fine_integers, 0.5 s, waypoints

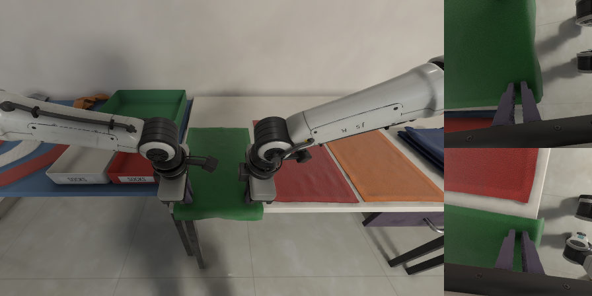R 433 -77 838, 18 4 -98, -98 0 -18, 13. L 434 99 838, 19 -3 -98, -98 -1 -18, 13. Base. Head 0 43. Camera 152 0 1289, 73 0 -68, 0 -100 0
43301,-7666,83773,-21138,21046,-1490,1339,43360,9877,83760,-21420,21365,-2367,1279,0,0,0,14,7499

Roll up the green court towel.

43110,-7767,83976,-21195,21092,-1440,2240,43067,9979,83963,-21412,21480,-2229,2181,22,1,1,14,7492
